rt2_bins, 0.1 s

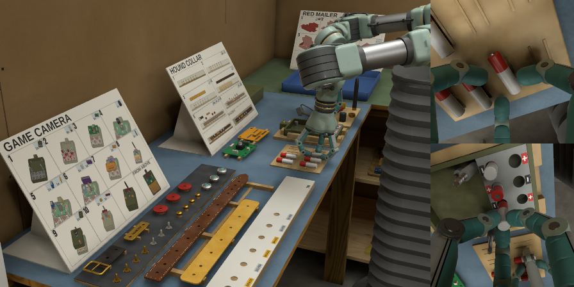R 402 7 89, -1 1 -100, -70 71 1, 8, tips 0 -11 147, 12 7 146, -11 7 146. L 383 178 13, 9 0 -100, 4 -100 0, 34, tips 0 25 133, 22 -12 133, -21 -13 133. Base. Camera 70 1642 663, 37 -85 -38, -92 -40 0

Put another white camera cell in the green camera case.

0 128 128 128 128 128 128 255 128 128 128 128 128 128 128 128 128 128 128 128 128 128 128 195 128 128 128 128 128 128 128 128 128 128 128 128
